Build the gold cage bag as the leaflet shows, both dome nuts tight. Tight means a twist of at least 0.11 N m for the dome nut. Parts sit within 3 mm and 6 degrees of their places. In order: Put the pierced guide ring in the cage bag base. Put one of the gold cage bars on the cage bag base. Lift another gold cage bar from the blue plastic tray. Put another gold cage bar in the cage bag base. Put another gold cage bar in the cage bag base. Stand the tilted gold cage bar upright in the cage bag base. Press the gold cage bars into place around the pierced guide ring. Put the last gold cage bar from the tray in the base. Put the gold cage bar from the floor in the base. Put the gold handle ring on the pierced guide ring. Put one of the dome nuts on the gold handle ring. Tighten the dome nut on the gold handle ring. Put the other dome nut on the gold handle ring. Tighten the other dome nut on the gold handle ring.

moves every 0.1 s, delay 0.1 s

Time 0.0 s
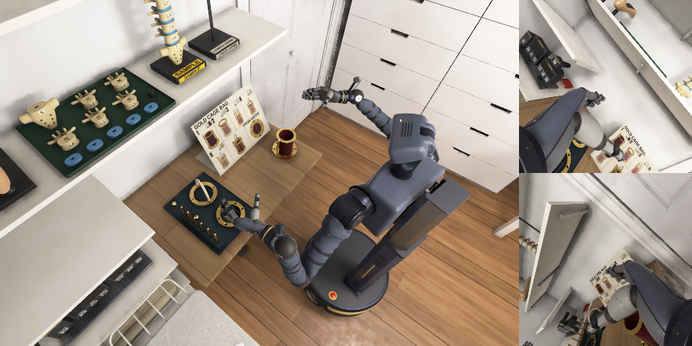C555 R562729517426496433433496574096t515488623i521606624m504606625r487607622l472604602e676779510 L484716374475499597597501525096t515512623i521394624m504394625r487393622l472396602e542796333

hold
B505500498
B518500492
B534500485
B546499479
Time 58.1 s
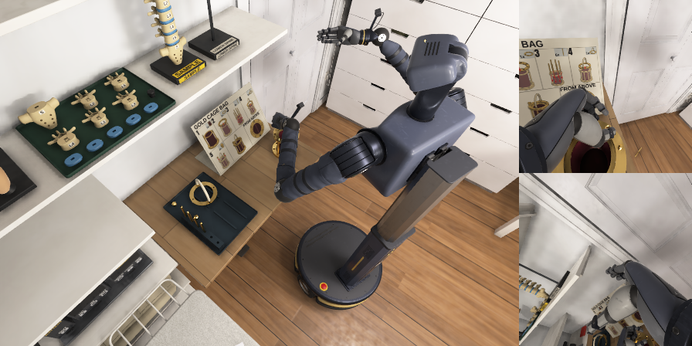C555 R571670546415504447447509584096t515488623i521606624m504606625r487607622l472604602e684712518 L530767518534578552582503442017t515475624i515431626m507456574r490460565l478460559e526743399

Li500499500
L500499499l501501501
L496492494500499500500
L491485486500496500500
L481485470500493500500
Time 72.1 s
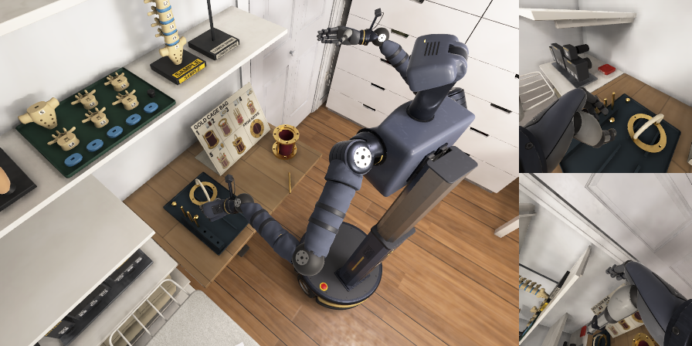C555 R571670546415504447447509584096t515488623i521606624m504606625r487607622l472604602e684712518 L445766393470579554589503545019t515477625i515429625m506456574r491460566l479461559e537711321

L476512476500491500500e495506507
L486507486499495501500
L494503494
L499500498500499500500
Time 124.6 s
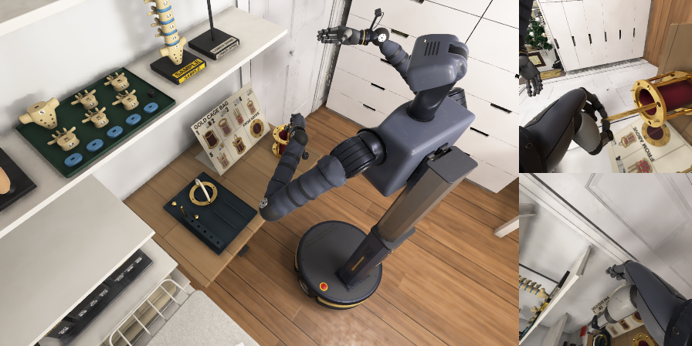C555 R571670546415504447447509584096t515488623i521606624m504606625r487607622l472604602e684712518 L532745491444553564426503433000t517465606i519445608m507455564r490458557l478458552e511730372

L500501500501500500500
L499503500
L499505500501500501500
L500505500
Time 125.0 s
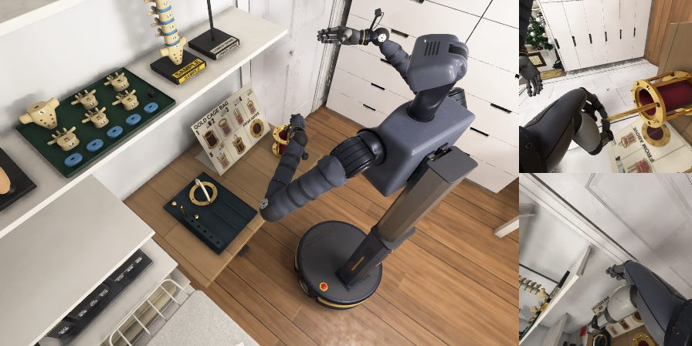C555 R571670546415504447447509584096t515488623i521606624m504606625r487607622l472604602e684712518 L531746491444552564426504433000t517465606i519445608m507455564r490458557l478458552e512730372

L501505500
L501505500
L500503500
hold
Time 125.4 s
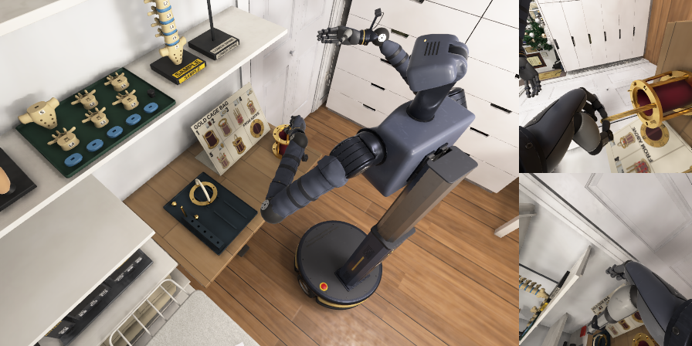C555 R571670546415504447447509584096t515488623i521606624m504606625r487607622l472604602e684712518 L532748491444552564426503433000t517465606i519445608m507455564r490458557l478458552e513731371

hold
L500512500t500498499i501504497m500500501r499500500
L500525500r500500501l501501501
L501534500i501503498m500501502
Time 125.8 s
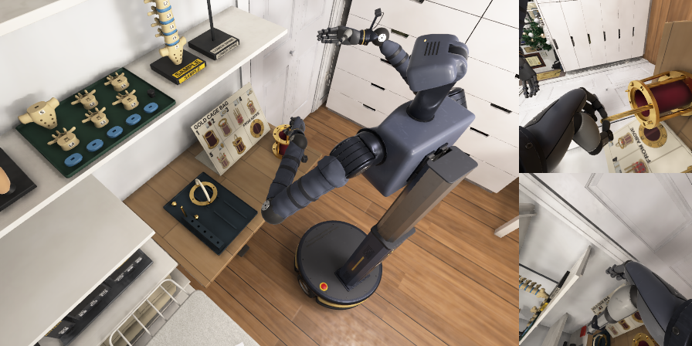C555 R571670546415504447447509584096t515488623i521606624m504606625r487607622l472604602e684712518 L531751491444552564426503433000t517465606i519445607m507455564r490458557l478458552e513732371

L500537499500501499500r500500502
L500533499l500500501
L500524500500500500500m500500501
L500517500i500502499l500500501
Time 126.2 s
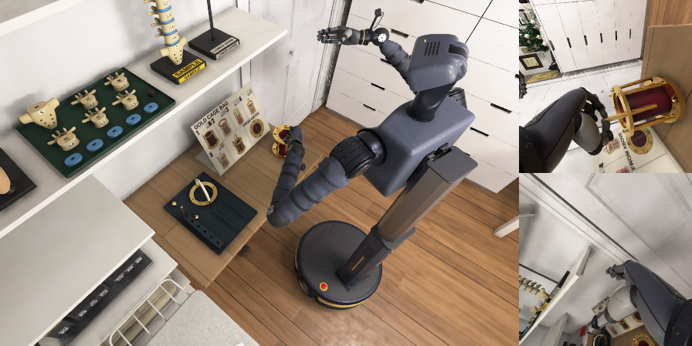C555 R571670546415504447447509584096t515488623i521606624m504606625r487607622l472604602e684712518 L531765491445552565426504433000t517465606i519445607m507456566r490458559l479459553e518735368

L500513500m500500501r500501501
L500507499m500500501
hold
L500500500
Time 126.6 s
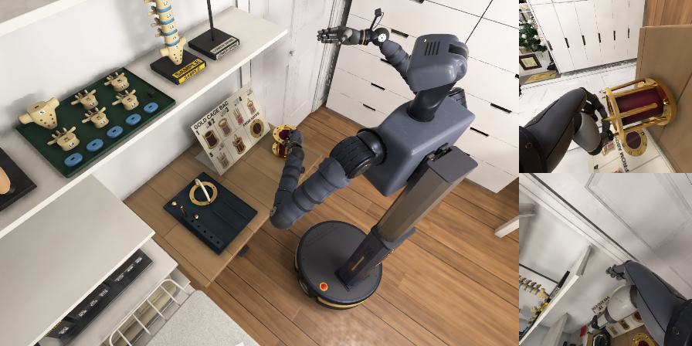C555 R571670546415504447447509584096t515488623i521606624m504606625r487607622l472604602e684712518 L532770491444552565426504433000t517465606i519445608m507456567r490459560l478459554e521737368

Ll500500501
Lt500498500
Lt500499500i500501500l501500500
Lt500501500i500499500l500500499
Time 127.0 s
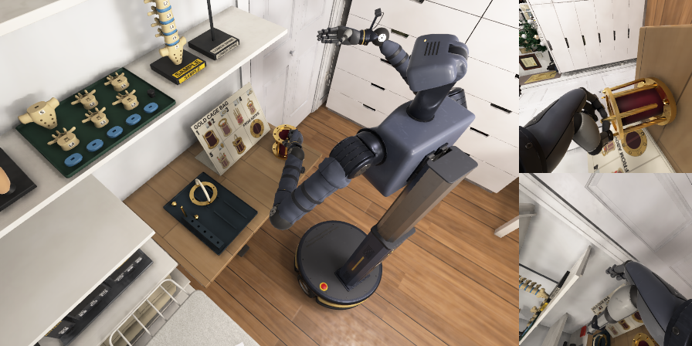C555 R571670546415504447447509584096t515488623i521606624m504606625r487607622l472604602e684712518 L532770491444552565426504433000t517465607i519445608m507456567r490459560l478459555e521738368

Lt500502500i500498500
Lt500504501i500496499
Lt500505500i499493500m500500501r500500501l500500501
Lt500502499m500500504r500500502l501501503
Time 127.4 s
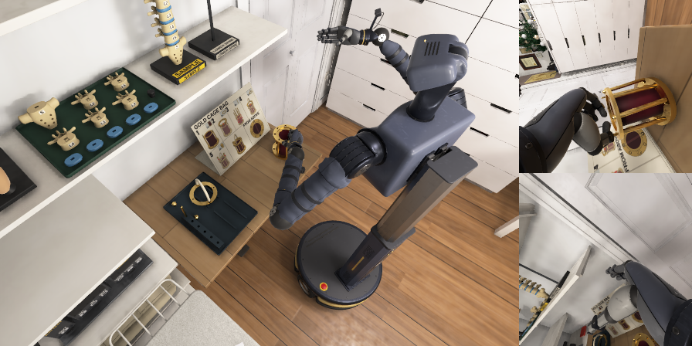C555 R571670546415504447447509584096t515488623i521606624m504606625r487607622l472604602e684712518 L532770491444552565426504433004t517468607i519442607m507456567r490459560l478459554e521738368

Lt500501499m500500505l501501504
L500498500m500500505r500500502l501501504
L502491502499499498500r500500502
L505485504497497496500r500500502
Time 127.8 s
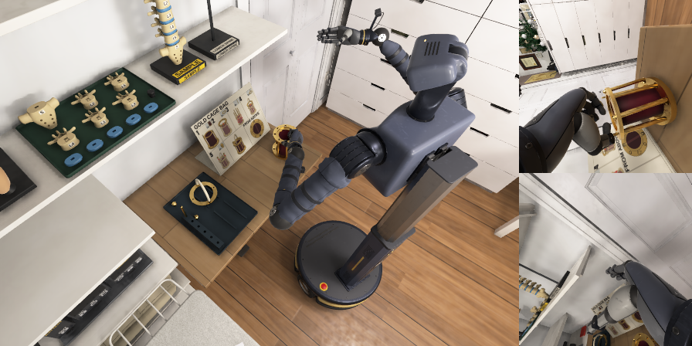C555 R571670546415504447447509584096t515488623i521606624m504606625r487607622l472604602e684712518 L532769491444552564426504433008t517469606i518437608m507456573r490459563l479461558e521737368

L507487507494491489500r500500502l500500501
L508494510490486482500
L510499512488484478500r500500502
L511501513488483478500r500501501
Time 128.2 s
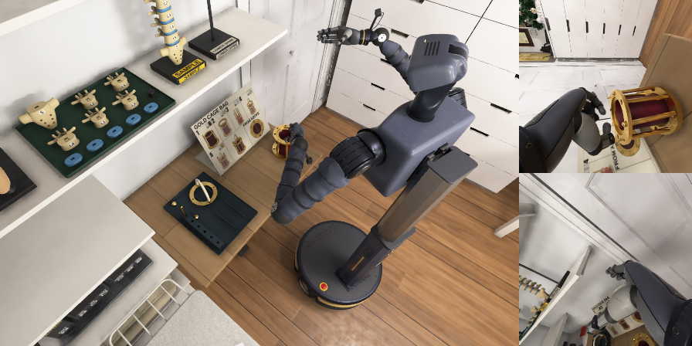C555 R571670546415504447447509584096t515488623i521606624m504606625r487607622l472604602e684712518 L534766494448569550438510422008t517469606i518437608m507456574r490459565l479461559e522740374

L510501514488483478500
L510502513488483478500
L510502513488483478500
L510502513488483478500
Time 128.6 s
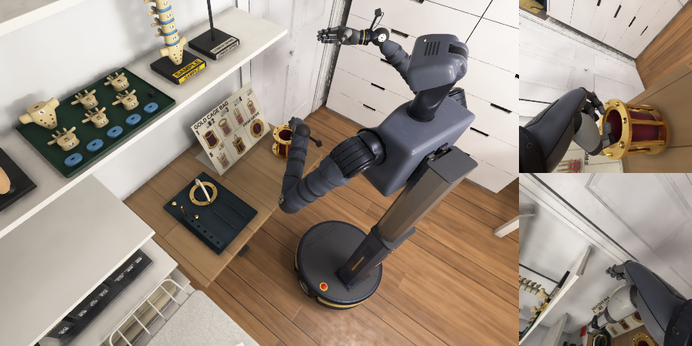C555 R571670546415504447447509584096t515488623i521606624m504606625r487607622l472604602e684712518 L539768499466590525464512408008t517469606i518437608m507456574r490460566l479461559e530746388

L510502513488483478500
L508502512488484480500
L507502510490487484500
L505502507493491488500e505499515
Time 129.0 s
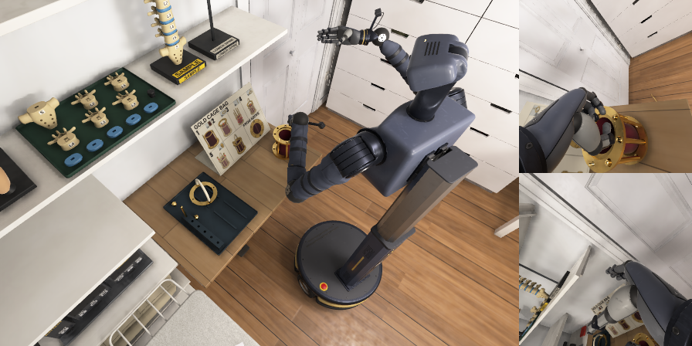C555 R571670546415504447447509584096t515488623i521606624m504606625r487607622l472604602e684712518 L544769504492600504490503401008t517469606i518437608m507456574r490460566l479461559e538748402

L502501503497495494500e499498507
hold
hold
hold
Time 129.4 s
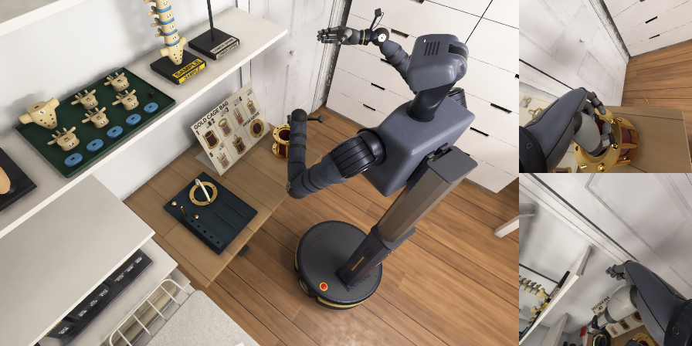C555 R571670546415504447447509584096t515488623i521606624m504606625r487607622l472604602e684712518 L545770505500600500496500400008t517469606i518437608m507456574r490460566l479461559e538748406

L500506500
L500512500
L500513499
L500511499
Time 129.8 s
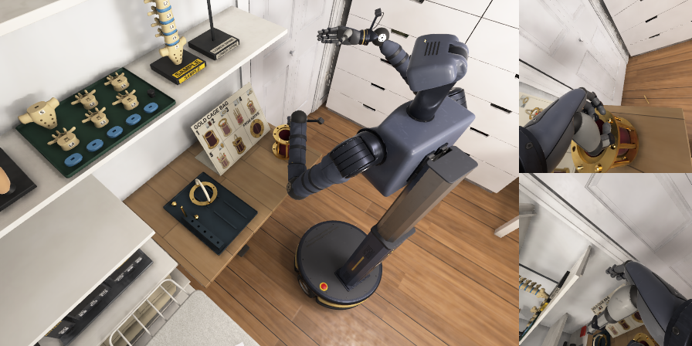C555 R571670546415504447447509584096t515488623i521606624m504606625r487607622l472604602e684712518 L545773505500600500496500400008t517469606i518437608m507456574r490460566l479461559e539748405

L500508500
L500506500
hold
hold
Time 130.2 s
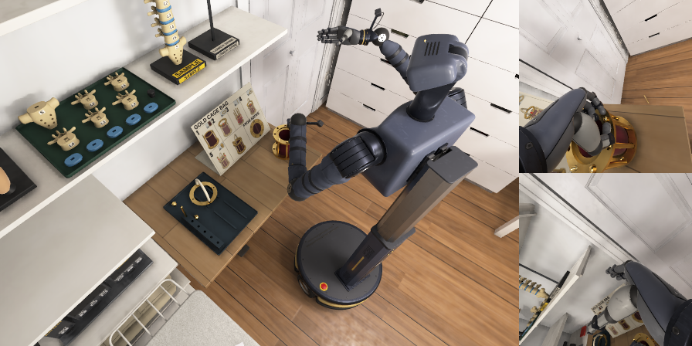C555 R571670546415504447447509584096t515488623i521606624m504606625r487607622l472604602e684712518 L545776505500600500496500400008t517469606i518437608m507456574r490460566l479461559e540749404

hold
Lt500495500i500505500
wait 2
Li500504500
Lt500499500i500504500m499500501
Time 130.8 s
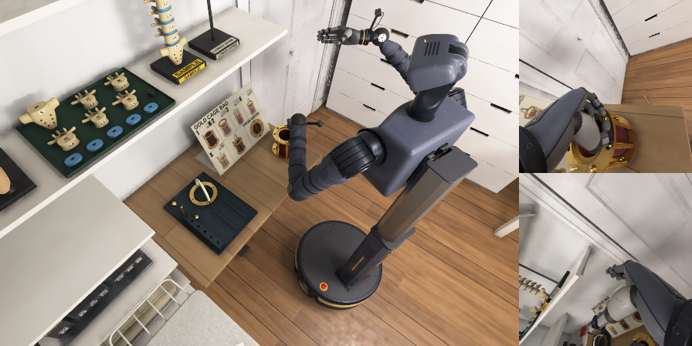C555 R571670546415504447447509584096t515488623i521606624m504606625r487607622l472604602e684712518 L545776505500600500496500400002t517465606i518441607m507456574r490460566l479461559e540749404

Lt500499500i500504500
Lt500501500i500500499
L500501500t501499498i501502498m500500498r500500498l500500498
Lt501498498m500500497r500500497
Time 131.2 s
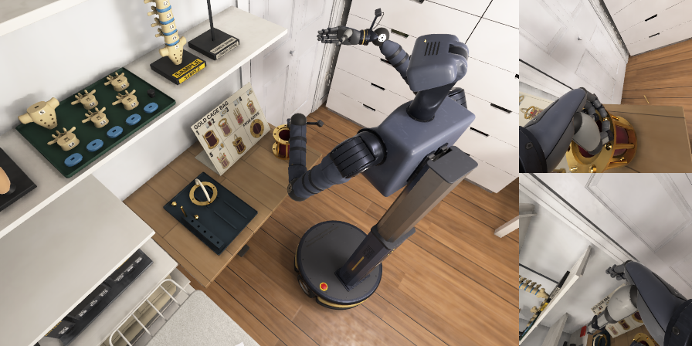C555 R571670546415504447447509584096t515488623i521606624m504606625r487607622l472604602e684712518 L545776505500600500496500400000t517465606i519443608m506456574r490460566l479461559e540749404

Lt500497498i500503499r500500497l501500497
Lt500497499i500503500m500500497r500500497
Lm500500497r500500497l501499498
Lm500500497r500500497l500500498
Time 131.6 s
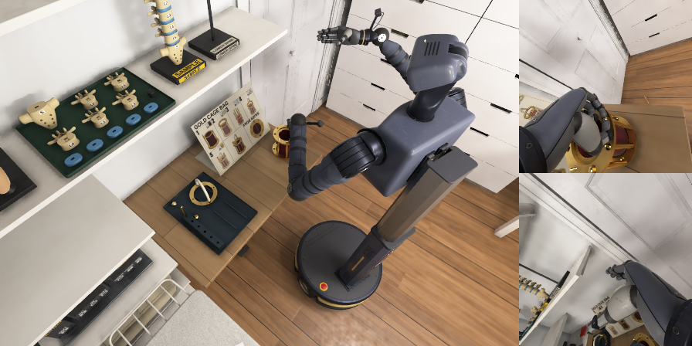C555 R571670546415504447447509584096t515488623i521606624m504606625r487607622l472604602e684712518 L545776505500600500496500400000t518465605i519444607m506456571r490460562l479461557e540749404

Li500503499m500500497r500500497l500500498
Lm500500497r500499498l500500498
Lt500496499m500500497l500499498
hold
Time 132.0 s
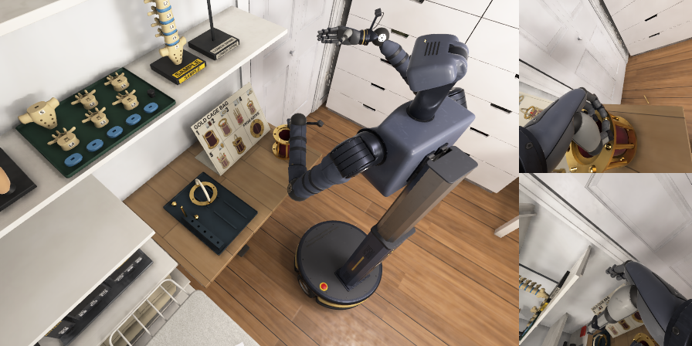C555 R571670546415504447447509584096t515488623i521606624m504606625r487607622l472604602e684712518 L545776505500600500496500400000t518465606i519444607m506456567r490460559l479460554e540749404

Lm500499498r499499499l500499499
L500499500
L500497500
L500494500
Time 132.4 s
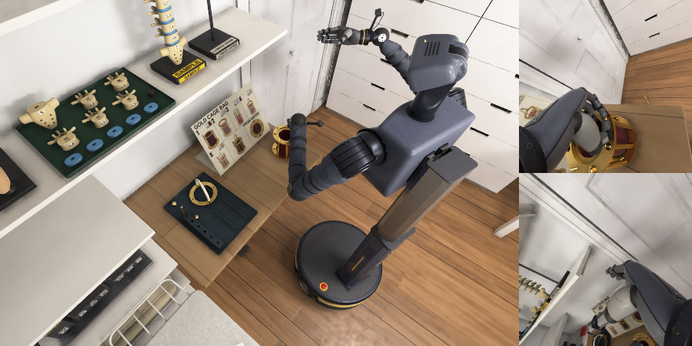C555 R571670546415504447447508584096t515488623i521606624m504606625r487607622l472604602e684712518 L545776505500600500496500400000t517464606i519444608m506455564r490459558l478459553e540749404

L500492500
L500490500
L500488500
L500490500
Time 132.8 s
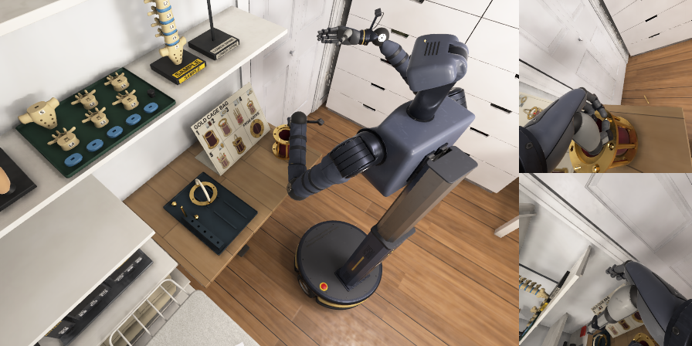C555 R571670546415504447447509584096t515488623i521606624m504606625r487607622l472604602e684712518 L545773505500600500496500400000t517464606i519444608m506455564r490459558l478459552e539748405

L500495500i501505498r500499499
hold
hold
hold
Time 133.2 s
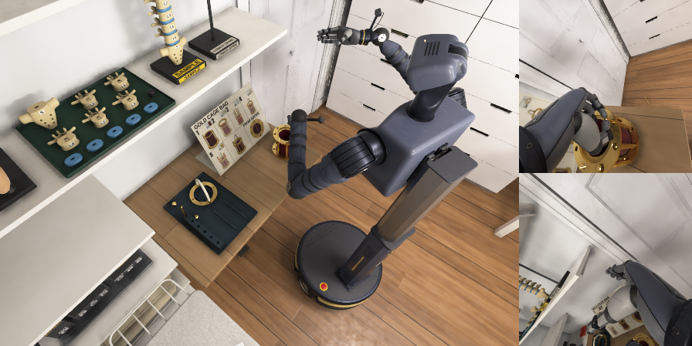C555 R571670546415504447447509584096t515488623i521606624m504606625r487607622l472604602e684712518 L545770505500600500496500400000t517464606i519444608m506455564r490458557l478459552e539748406

L500500499
hold
hold
hold
